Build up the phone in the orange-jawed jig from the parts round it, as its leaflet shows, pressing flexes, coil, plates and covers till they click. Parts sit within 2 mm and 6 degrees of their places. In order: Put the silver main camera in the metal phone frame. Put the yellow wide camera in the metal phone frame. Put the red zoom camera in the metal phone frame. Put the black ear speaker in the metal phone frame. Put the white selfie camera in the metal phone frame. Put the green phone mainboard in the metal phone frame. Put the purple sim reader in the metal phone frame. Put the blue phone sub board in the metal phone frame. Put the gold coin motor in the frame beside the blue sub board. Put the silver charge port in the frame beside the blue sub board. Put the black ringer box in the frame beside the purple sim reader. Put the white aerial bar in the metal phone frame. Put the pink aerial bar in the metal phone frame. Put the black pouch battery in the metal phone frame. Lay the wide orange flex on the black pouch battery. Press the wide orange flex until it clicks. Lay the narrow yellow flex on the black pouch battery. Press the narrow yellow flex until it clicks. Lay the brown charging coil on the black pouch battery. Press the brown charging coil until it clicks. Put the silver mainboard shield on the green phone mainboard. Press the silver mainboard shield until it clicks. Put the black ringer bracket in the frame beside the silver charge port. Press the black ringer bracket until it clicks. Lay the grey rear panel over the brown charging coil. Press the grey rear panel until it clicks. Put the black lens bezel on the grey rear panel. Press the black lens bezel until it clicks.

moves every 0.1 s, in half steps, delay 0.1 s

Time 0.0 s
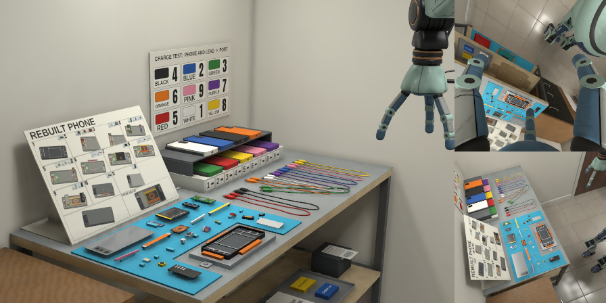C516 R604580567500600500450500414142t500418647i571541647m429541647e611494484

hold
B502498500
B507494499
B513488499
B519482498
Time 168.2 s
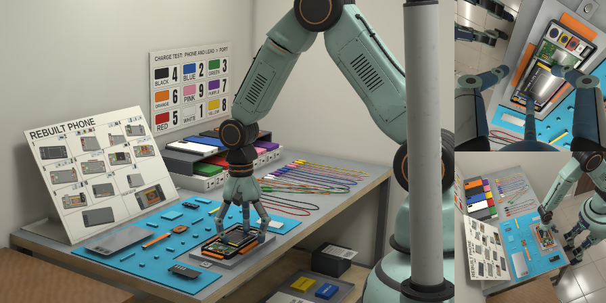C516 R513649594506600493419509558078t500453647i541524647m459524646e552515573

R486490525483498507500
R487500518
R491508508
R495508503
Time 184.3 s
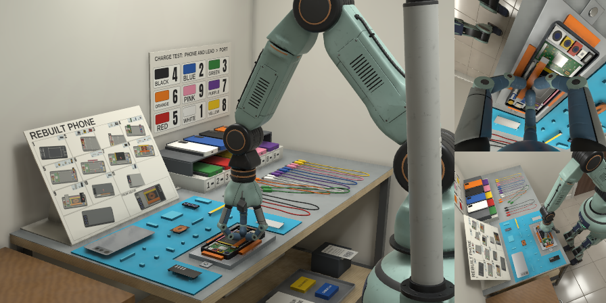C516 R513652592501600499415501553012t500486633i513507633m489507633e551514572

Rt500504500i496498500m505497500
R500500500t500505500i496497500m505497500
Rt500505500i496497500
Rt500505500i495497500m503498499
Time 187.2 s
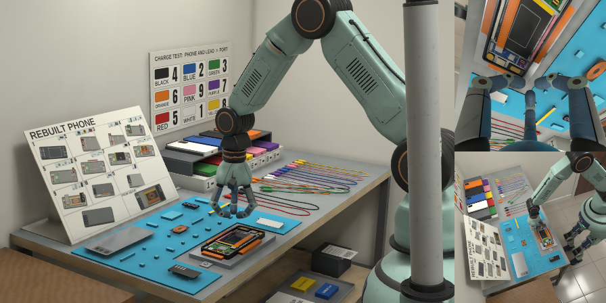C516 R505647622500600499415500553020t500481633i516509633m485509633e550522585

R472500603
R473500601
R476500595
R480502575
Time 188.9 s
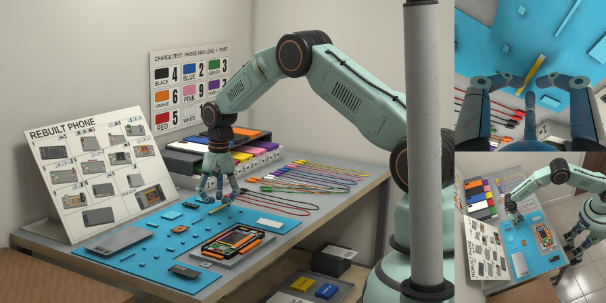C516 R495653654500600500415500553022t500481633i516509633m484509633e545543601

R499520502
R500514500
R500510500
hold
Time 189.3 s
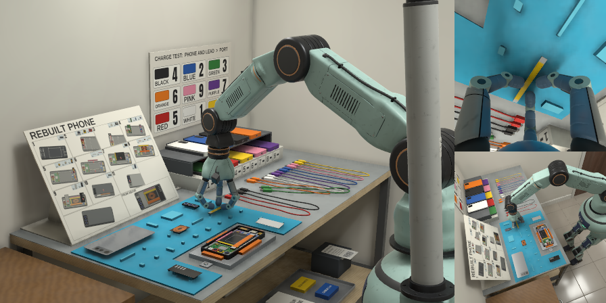C516 R495657654500600500416500554022t500481633i516509633m484509633e544545602

Rt500506500i496498500m505497500
hold
R501500498t500505500i496498500m505497500
R503500497t500500499i499500499m501499499
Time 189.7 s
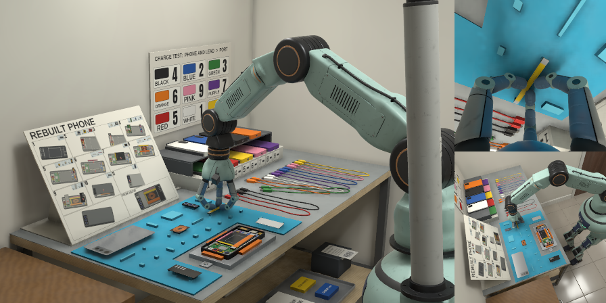C516 R495657654500600500416500554013t500486633i513508633m488507633e544545602

Rt500500499i499499499m501499498
Rt500501499i498499499m502499498
hold
Ri499499500
R500498500
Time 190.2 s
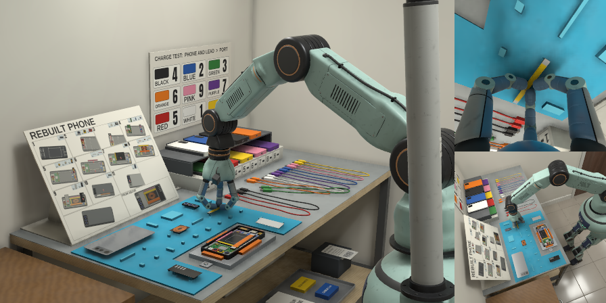C516 R495657654500600500416500554010t500486632i511507632m490506631e545544602

hold
hold
Rt500501500
hold
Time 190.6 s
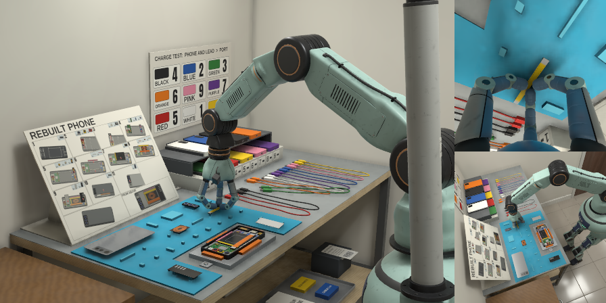C516 R495657654500600500416500554009t500487632i511507632m490506631e545544602

hold
hold
hold
hold
R500498500
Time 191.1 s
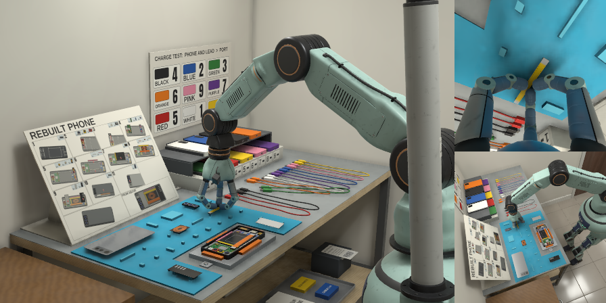C516 R495657654500600500416500554009t500487632i511507632m490506631e545544602

hold
R500496500
R501484498
R502470491
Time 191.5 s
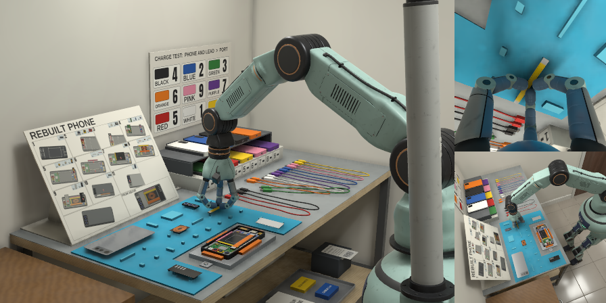C516 R495655654500600500416500554009t500487632i511506632m490506631e545543601

R504472464
R508482433502500501500
R511490414
R510496406500498503500
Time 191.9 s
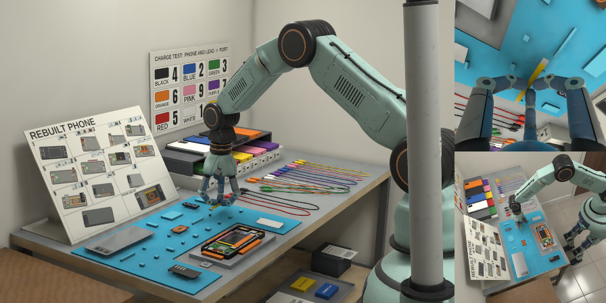C516 R497650639498600501416498554009t500487632i511506632m490506631e547533594

R511500401500498503500
R512500400500500503500
R511500401500500503500
R511500404500500503500
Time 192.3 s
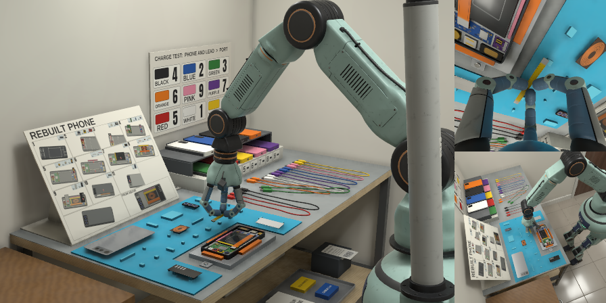C516 R500650619496600502415495553009t500487632i511506632m490506631e548522583

R512500407
R511500414502500501500
R508506436
R505510457499498502500
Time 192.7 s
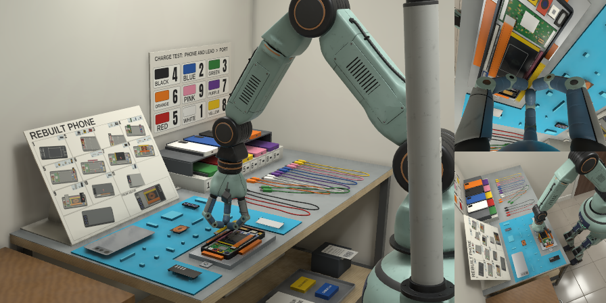C516 R502651601495600504415493553009t500487632i511506632m490506631e549517574

R501508480
hold
hold
hold
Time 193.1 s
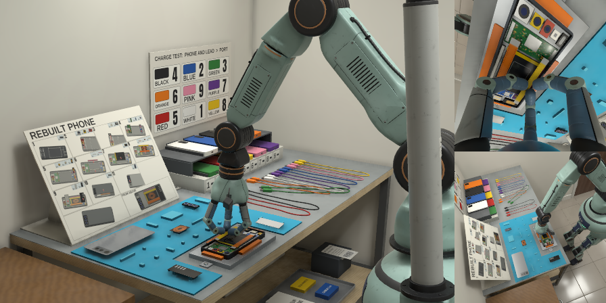C516 R503652599494600503415493552009t500487632i511506632m490506631e549517573

hold
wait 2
R500504500500502500500
R500510500
R500510500
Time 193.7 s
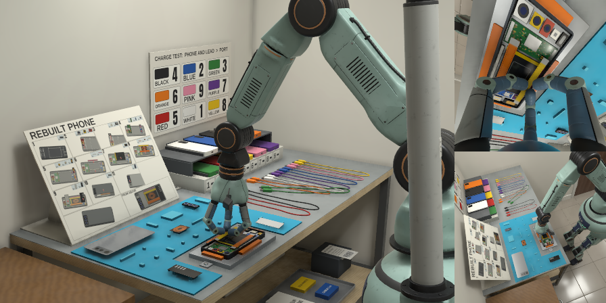C516 R503653599494600503416493553009t500487632i511506632m490506631e548517574

R500506500
R502504501
hold
hold
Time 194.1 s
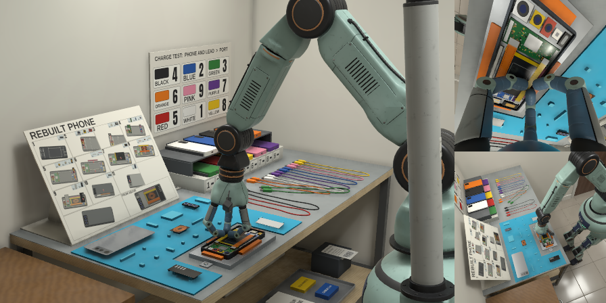C516 R503654599494600503416493553009t500487632i511507632m490506632e548518574

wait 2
R497500500t500496500i503502500m496502500
Rt500492501i506504501m493504501
Rt500491501i507504500m492504501
hold
